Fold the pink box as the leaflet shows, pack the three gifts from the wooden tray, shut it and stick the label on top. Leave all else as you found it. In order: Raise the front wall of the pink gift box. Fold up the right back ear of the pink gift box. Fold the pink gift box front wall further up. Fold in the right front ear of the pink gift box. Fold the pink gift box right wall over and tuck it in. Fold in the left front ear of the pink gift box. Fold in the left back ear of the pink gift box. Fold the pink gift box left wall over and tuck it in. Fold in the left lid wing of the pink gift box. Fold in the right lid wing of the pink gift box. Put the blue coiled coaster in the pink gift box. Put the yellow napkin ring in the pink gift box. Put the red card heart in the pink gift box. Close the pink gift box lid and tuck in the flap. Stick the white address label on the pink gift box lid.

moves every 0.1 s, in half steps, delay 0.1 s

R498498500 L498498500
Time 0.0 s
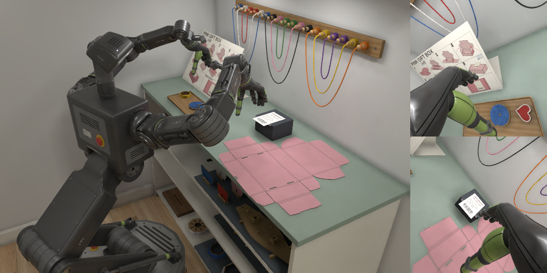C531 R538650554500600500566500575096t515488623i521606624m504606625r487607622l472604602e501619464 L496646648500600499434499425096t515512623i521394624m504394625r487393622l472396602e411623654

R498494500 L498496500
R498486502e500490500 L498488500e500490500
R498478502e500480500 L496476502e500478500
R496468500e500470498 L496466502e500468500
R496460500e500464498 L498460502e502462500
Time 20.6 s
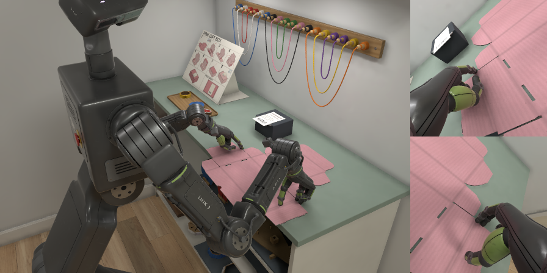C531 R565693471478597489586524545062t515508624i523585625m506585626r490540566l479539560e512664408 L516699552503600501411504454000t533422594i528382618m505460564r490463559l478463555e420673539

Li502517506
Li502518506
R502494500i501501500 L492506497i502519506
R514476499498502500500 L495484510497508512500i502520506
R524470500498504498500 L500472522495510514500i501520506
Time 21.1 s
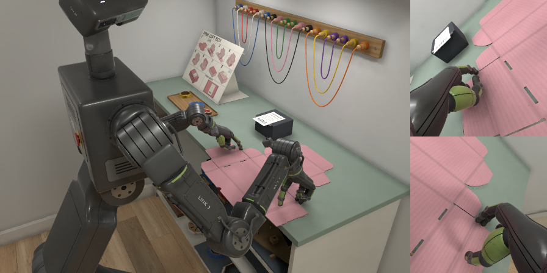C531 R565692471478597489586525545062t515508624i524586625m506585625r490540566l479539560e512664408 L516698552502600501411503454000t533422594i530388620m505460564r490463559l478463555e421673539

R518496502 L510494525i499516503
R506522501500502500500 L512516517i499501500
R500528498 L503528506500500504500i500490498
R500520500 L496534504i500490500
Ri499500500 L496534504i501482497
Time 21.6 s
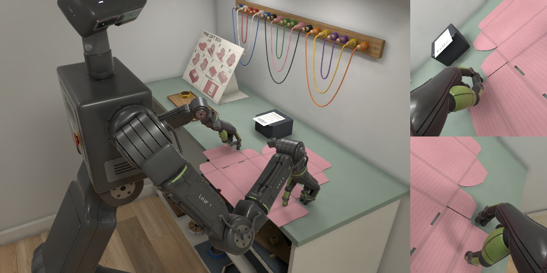C531 R569693471479597490587524543062t515508624i524585625m506585625r490540566l479539560e514663409 L519696555501600500410500457000t533422594i529409625m505460564r490463559l478463555e425671543

L497534506i500481496
Li499481495
Li498488496
Li497494498
Rm500501501
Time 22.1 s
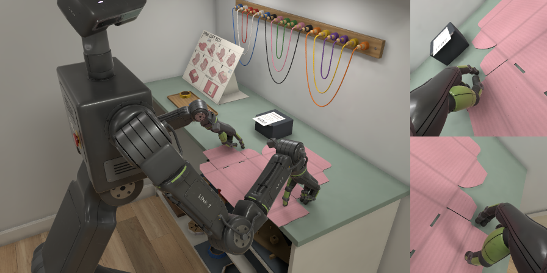C531 R569693472480597490587523543061t515508624i523583625m506585625r490540566l479539560e513663409 L519698556501600500410501457000t533422594i530385619m505460564r490463559l478463555e423671542

Ri501503501 Li497499500
Ri501503501 L498512502
R494508497i501504501 L492510499i497501501
R481508492498496504500i501504500 L473508489499496508500
R471508487498494504500i501504500 L459506484499492508500
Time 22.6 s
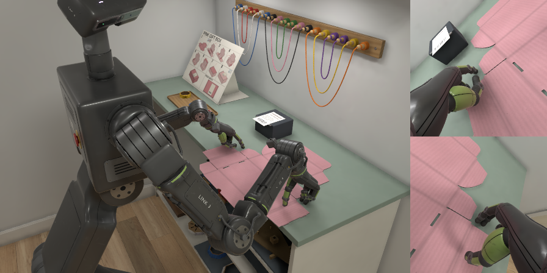C531 R568693471480597490587522543062t515508624i523585626m506586626r490540566l479539560e513663409 L517698555500600500410500457000t533422594i529381617m505460564r490463559l478463555e423671542

R475508490 L467506489i498507504
R482508494i501497500 Li499509505
Ri500494500 L492504497i500512506
Ri500493500 Li500514506
Ri500493501 Li500514506
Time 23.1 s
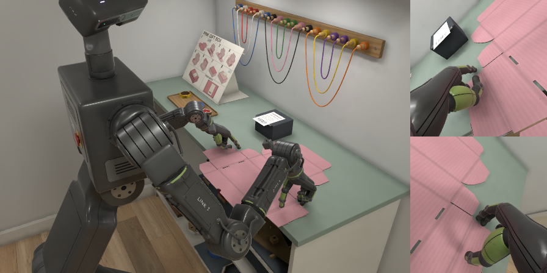C531 R566693470480597490587522545065t515508624i524590625m506586626r490540566l479539560e511664406 L513698553499600500411499455000t533422594i529379617m505460564r490463559l478463555e419672541

R496496500500500504500i500493501 L496490496500502504500i499515506
R502476502503502506500m500500499 L501462492500504504500i499517507
R511462507511504509500t500498500i499499500m500502499 L508452481500512504500i499515505
R517466508521510512500i500503500 L514462459500524500500i500503501
R519480510529512513500t500497500i500505499m500502500 L513482443502532500500i501495498
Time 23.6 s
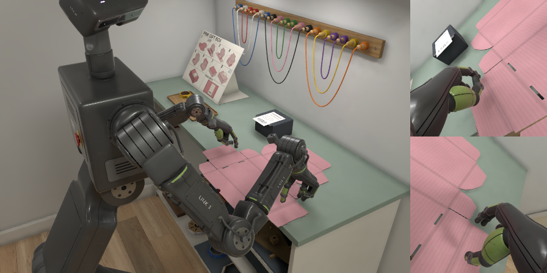C531 R567688472475597496586524544063t515507624i524584626m506587625r490540566l479539560e513663408 L514691551497600500408497461000t533422594i528398624m505460564r490463559l478463555e423671542

R521488512531512513500 L512490439504532498500i501493498
R521492510531514515500t500498500i500503500m500502501 L512492439502532498500i501495498
R517494510529514515500t500498500 L512494441502534498500
R515498509529514513500t500497500i500502500m500503500 L512496441502534498500
R515498509531514513500 L514496439502534498500
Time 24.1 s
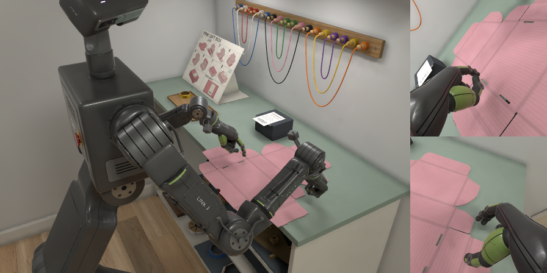C531 R573685476462588530589525539071t515504624i524590626m506590626r490540566l479539560e512664410 L519689532499600504400499495000t533422594i529391621m505460564r490463559l478463555e427670542

R515498509531512513500t500497500i500502500m500502500 L512496441502534498500
R515498509531512513500 L512494439502534498500
R515498509529514515500t500498500i500503500m500502500 L512494439502532498500
R515498509529514515500 L512494441502532498500
R515498509531514513500t500498500i500502500m500503500 L512494441502534498500
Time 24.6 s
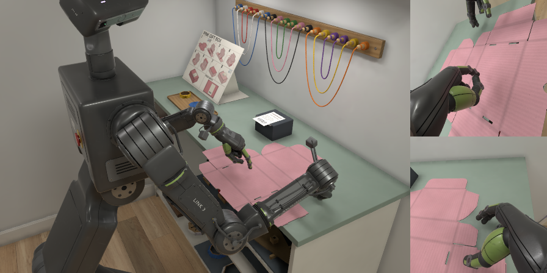C531 R577685480456569557589527536077t515501624i524593625m506593625r490540566l479539560e510665413 L524688516502600506403500526000t533422594i529391621m505460564r490463559l478463555e434669542

R515498509531514513500 L512496441502534498500
R513500511529512513500t500497500i500502500m500503500 L511496443502534498500
R513500511529512513500e500500502 L512494441502534498500
R513498511531514515500t500498500i500503500m500502500e500500498 L508494455500526498500
R513500511529514515500e498500502 L502496478
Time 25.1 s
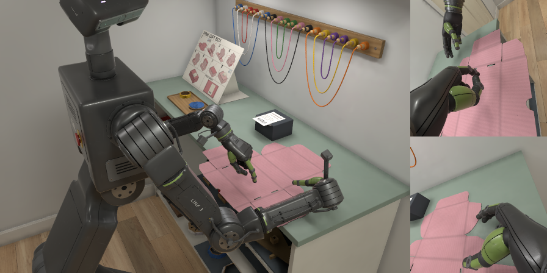C531 R581684484456546577590529533083t515497624i524595625m507596625r490540566l479539560e509666415 L527688502505600508415500553000t533422594i529391621m505460564r490463559l478463555e441668540

R513500513529514515500t500498500i500502500m500502500e500500504 L498498496500502500500
R513498513529514513500e500500502
R509498509523510510500
R502500504512504505500
hold
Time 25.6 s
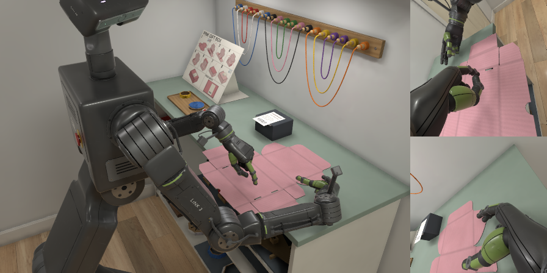C531 R585684487461520590589533531088t515495624i524598625m507598625r490540566l479539560e508666416 L528688500505600507416500555000t533422594i529391621m505460564r490463559l478463555e443667539

hold
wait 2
R496496502
R496494502 L496500502
R496496502
L498498502
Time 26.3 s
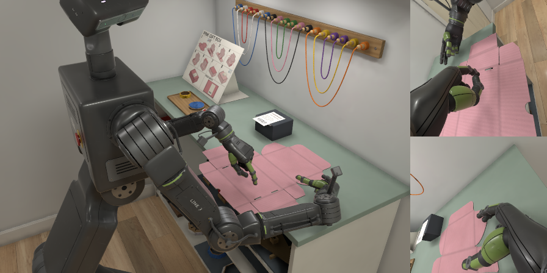C531 R585683487461520590589533531088t515495624i524598625m507598625r490540566l479539560e508667416 L527688500505600507416500555000t533422594i529391621m505460564r490463559l478463555e443667539

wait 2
Lt499502502
Lt498516516i498501502m500502512r500499500
Lt493547531i496504503m500490541r500499501
Lt489573528i496504503m500459557r500498505l500499502
Lt487566514i497503501m501435545r500499504l501499502
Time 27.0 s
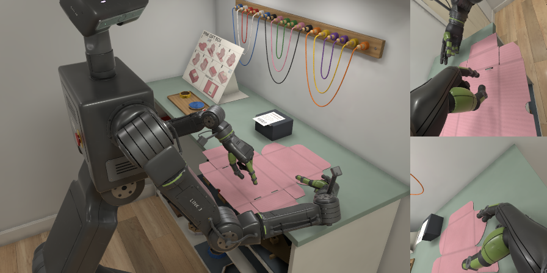C531 R585684487461520590589533531088t515495624i524598625m507598625r490540566l479539560e508667416 L528688501505600507416500555009t530450619i526392623m505459592r490462559l478463555e442667540

Lt488547499m501444520
Lt492524495i499500500r500500502l501500502
Lt496512497m501489499
hold
Lr500499501l500499501
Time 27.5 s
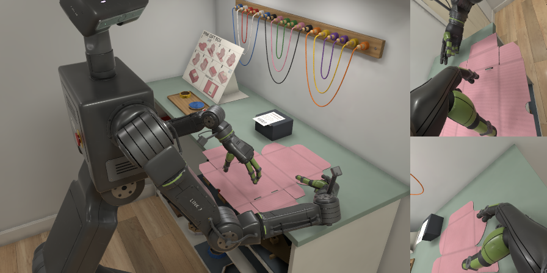C531 R585684487461520590589533531088t515495624i524598625m507598625r490540566l479539560e508667416 L528688501505600507416500555096t515512623i524394624m506395625r490461564l479462558e442667539

Lr500499501
L498504500r500499501
L496524496500498496500r500499501
L495538493
L494532497500498498500
L496518500503498494500
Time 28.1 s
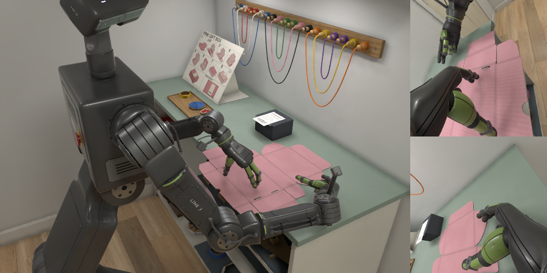C531 R585684487461520590589533531088t515495624i524598625m507598625r490540566l479539560e508667416 L527693500506600508416501554096t515512623i524394624m507393625r490460566l479461559e440669538

L496510498507500487500
L492504497510500479500
L490504497512500475500
L490506497515500473500
L490506497515500473500
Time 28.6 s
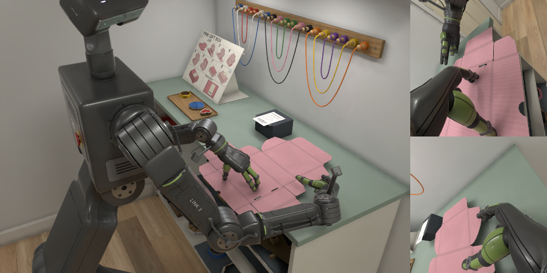C531 R585684487461520590589533531088t515495624i524598625m507598625r490540566l479539560e508667416 L527696499520597515416509554096t515513623i524394624m507393625r490460566l479461559e433671537

L492506497513500473500
L492508497513500473500t501499500
L492508499510500477500t502498501m500501501
L494506499507500489500
L496504502502500496500
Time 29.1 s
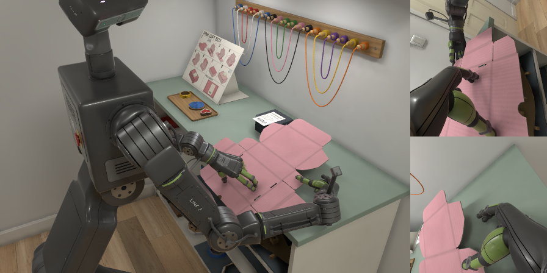C531 R585683487461520590589533531088t515495624i524598625m507598625r490540566l479539560e508666416 L526697499542587527420522556096t514513623i524394624m507393625r490460566l479461559e422674535

hold
Lt503498501
R495496506502496498500 Lm500502500
R490496523506486497500
R486496539509474493500 Lt504499500
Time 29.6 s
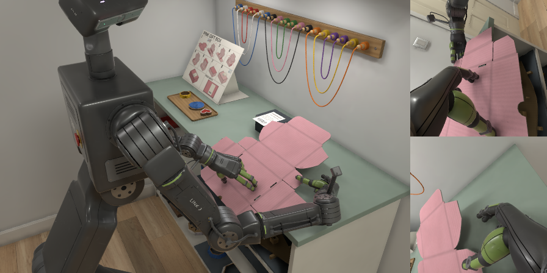C531 R585683487460520590589532532088t515495624i524598625m507598625r490540566l479539560e509666417 L526697499543586528420522556096t514512623i524394624m506393625r490460566l479461559e421674534

R486496545511470491500
R486496545511468491500
R484496545511468493500 Lt504498501m500502500
R484494539511474493500 L500500500502500504500
R490496519507486495500 L504496500511498513500
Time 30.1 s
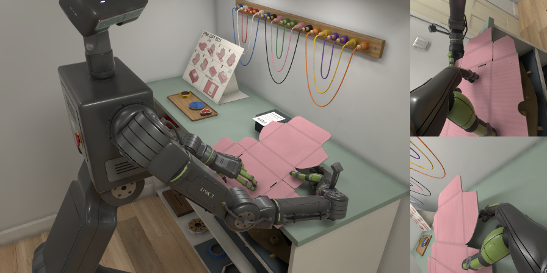C531 R580683499438514577578522558088t515495624i524598625m507598625r490540566l479539560e520656426 L526697499543586528420522556096t515513622i524394624m507393625r490460566l479461559e421674534

L506490499520498522500m499502501
R498498498 L508486499524498526500t502498501
L508488501524500526500t499500500
Ri499501500 L509492507520512520500t497501500i500501500m500499500
L511496511516524518500
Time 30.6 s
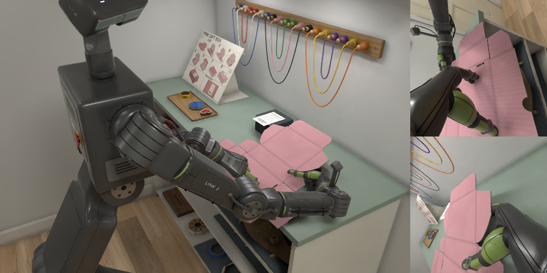C531 R579683501434514574575519564088t515495624i524598625m507598625r490540566l479539560e524652428 L527694499528587541418499558096t518511624i523394624m506395626r490460566l479461559e434673532

L511498513516528518500
L511500513517528516500
Ri500499500 L511504513515530511500i502502501
L511506513511530509500
Ri501499500 L511506513510532505500
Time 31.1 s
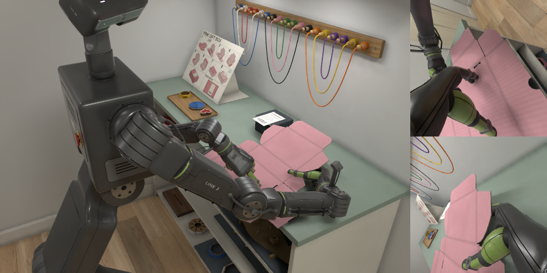C531 R579683501434514574575519564088t515495624i523599625m507598625r490540566l479539560e524652428 L531691501531584544440482578096t515512623i522394624m506394626r490460566l479461559e445666540

L511508513508534503500
L511510513506534503500i504502500
L509510513504532500500i504503501
L507514513498528498500i505504501
L503520512492520495500i505507503
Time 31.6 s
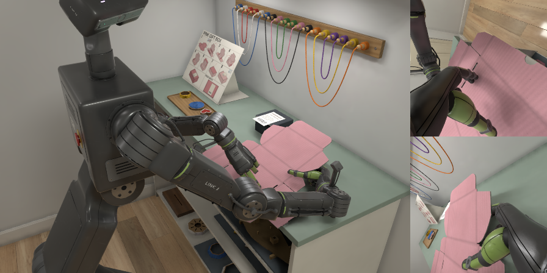C531 R579683501434514574575519564088t515495624i524598625m507598625r490540566l479539560e524652428 L535691503543583535464481591096t515512623i522393623m506394626r490460566l479461559e446662547

Ri500501500 L499526512483512492500i505507502
R492492497502496498500 L495530512475506492500i505508502
R475478484511486495500 L495532512473504491500i505508502
R460466472515480491500 L495530512477504492500i505509502
R451462467511478493500 L497524512488502495500i503510503
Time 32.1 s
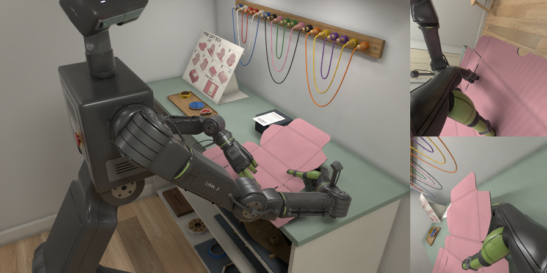C531 R575680498430511570571514569089t515495624i523601625m507598625r490540566l479539560e522654427 L536695503555583509474507596096t512513622i524398625m506394626r490460566l479461559e437663552

R449464467503478494500i501497501 L497518510498500498500t505498501
R451472469491476493500 L497516508500500496500t507498501i501509502
R458480474483474490500i500494501 L495516508503500492500t508498502i501507502
R468488481479474490500i500493501 L495516508503500490500t509498502
R475494488477476492500i500493501 L495516508503500490500t510498501i500507501
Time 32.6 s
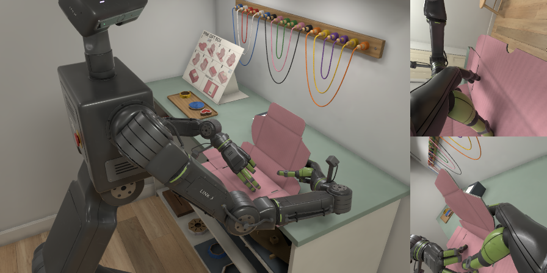C531 R564673490418519555557512581090t515495624i524602625m507599625r490540566l479539560e519658421 L535695504560580507474510596096t510513622i525399626m506394626r490460566l479461559e434663552

R481498492475476492500 L497516508501500492500i500505501
R485500493475474492500i499495501 L495516506501500492500t511497502i500505501
R486504495477474492500 L495516506503498490500t512498502i500504501
R488504497479476490500 L495516506505498490500e483510490
R488506497481480490500i499498501m499500500 L496512504513500495500t513497501e493510487
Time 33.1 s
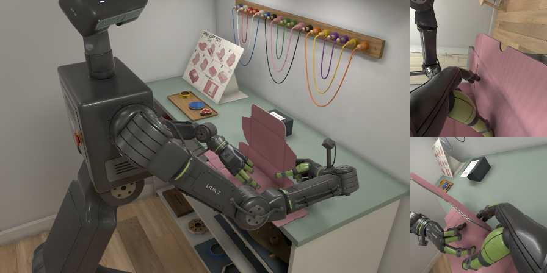C531 R559673486411535528539527588088t515495624i525597625m507599625r490540566l479539560e525653421 L535695504568573510475510596096t511512622i524400626m506394626r490460566l479461559e430665552

R490506497483484492500 L498506500520502500500
R490508497486488495500i499499501m499499500 L498504498524500502500t511499500
R490508497490490495500 L496504496524496500500t509500500i503505501
R488512495i499499500 L492506495518486496500t499501500
R487512493i499499500 L488510497513478493500t493502500
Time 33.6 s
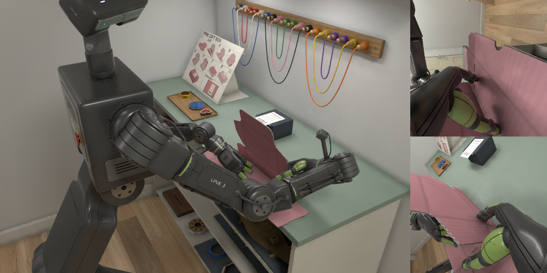C531 R557676485411545510529537588088t515495624i524597626m506599625r490540566l479539560e528649423 L535694504571568521476496597096t525510623i521399626m506394626r490460566l479461559e430667549

R485514493 L486512497509474493500t490501500i505504501
R485518493i499501499 L486512497507472493500i505504501
R483524492i500502499m499497501 L486512497509474493500i506505501
R483526492i501502499 L486512499505476492500
Rm499497501 L490520503493486487500
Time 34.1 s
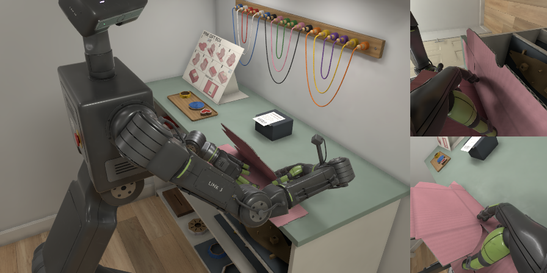C531 R554680483411545510529537588088t515495624i523597626m507600625r490540566l479539560e525653421 L532694502570560539455494589096t516512623i521400626m506394626r490460566l479461559e422674534

Rm498498501 L491524507487496485500i506506502
Rt501500500 L493520509493500491500i506506502
Rm497498500
Li506507501
Rm496498500 Lt501501500
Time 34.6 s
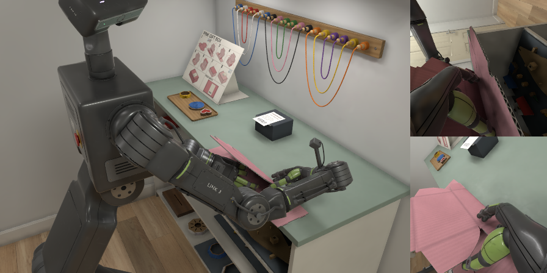C531 R553682482411545510529537589089t514494624i524598625m508598625r490540566l479539560e524654421 L531695502574555538450507586096t514512623i523401626m506394626r490460566l479461559e415675531

R494504499t501501500 Li506506501
R492508499 Lt502500500
R490510499 Lt502500500
Rm496499501
R498508502t501502501
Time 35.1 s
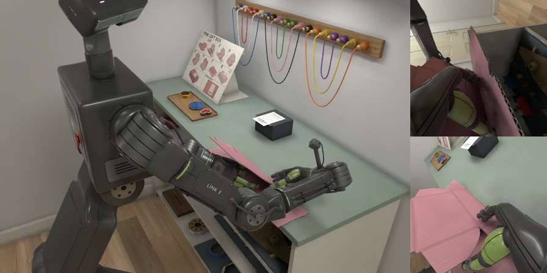C531 R553682482412545511529536589089t515494624i524598625m507598625r490540566l479539560e524654420 L531695502574555538450507586096t514512623i523400626m506394626r490460566l479461559e415675531

R517504512 Li505507501
R534500519496498498500 Lt502500500
R540502522501494486500m497500501
R540510518506494478500t500499500m499500501 Li505508502
R537518508512502475500 Li505509502
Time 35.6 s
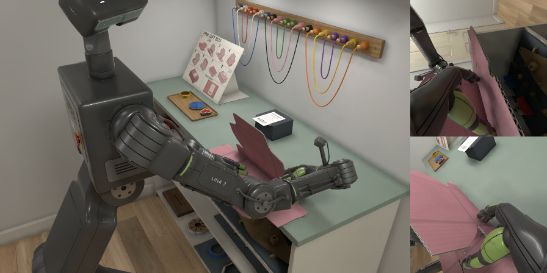C531 R559683485413549509528535589087t515496625i524598625m503598626r490540566l479539560e529647426 L531695502574555538450507586096t515513623i523401626m506394626r490460566l479461559e415675531

R530522497512508477500m502501499
R515514493507506487500m503501499 Lt503500500
hold
R498498502
Lt502499500
